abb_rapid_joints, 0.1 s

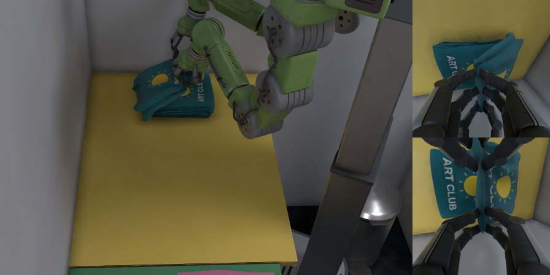R joints 7 -17 56 63 154 111 110, 514 -206 151, 18 16 -97, 86 46 23, 1, tips 16 -6 147, 18 12 147, -18 12 146, -18 -7 146. L joints -41 1 13 93 145 100 35, 463 -107 151, 36 -22 -91, 86 46 24, 1, tips 19 1 147, 18 -16 146, -18 -8 148, -18 8 147. Torso joints 837. Base. Camera -104 1206 1293, 24 -67 -70, -92 -40 6
T_ROB_R: MoveAbsJ [6.9,-17.3,55.7,62.6,153.9,111.4,109.5], vmax, fine, tool0;
T_ROB_R: g_MoveTo 1.5;
T_ROB_R: Set_thumb [16.3,-5.8,147.1];
T_ROB_R: Set_index [18.4,11.7,146.9];
T_ROB_R: Set_middle [-18.4,11.6,146.3];
T_ROB_R: Set_ring [-18.4,-6.7,145.6];
T_ROB_L: MoveAbsJ [-40.9,1.3,13.1,93.3,145.0,99.8,35.2], vmax, fine, tool0;
T_ROB_L: g_MoveTo 1.0;
T_ROB_L: Set_thumb [19.0,1.4,146.5];
T_ROB_L: Set_index [18.4,-15.6,146.3];
T_ROB_L: Set_middle [-18.4,-7.8,148.3];
T_ROB_L: Set_ring [-18.4,8.5,147.2];
Set_torso [837.1];
Set_base [0.0,0.0,0.0];

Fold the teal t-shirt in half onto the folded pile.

T_ROB_R: MoveAbsJ [8.3,-19.7,55.1,64.9,155.8,109.5,109.6], vmax, fine, tool0;
T_ROB_R: g_MoveTo 0.0;
T_ROB_R: Set_thumb [18.3,27.2,124.8];
T_ROB_R: Set_index [18.4,-32.4,114.5];
T_ROB_R: Set_middle [-18.4,-31.4,115.7];
T_ROB_R: Set_ring [-18.4,33.2,115.1];
T_ROB_L: MoveAbsJ [-42.9,0.6,12.6,93.4,143.8,98.2,37.4], vmax, fine, tool0;
T_ROB_L: g_MoveTo 0.0;
T_ROB_L: Set_thumb [18.9,-30.0,124.3];
T_ROB_L: Set_index [18.4,27.7,117.4];
T_ROB_L: Set_middle [-18.4,38.8,110.7];
T_ROB_L: Set_ring [-18.4,-35.5,113.1];
Set_base [-0.2,0.1,0.0];
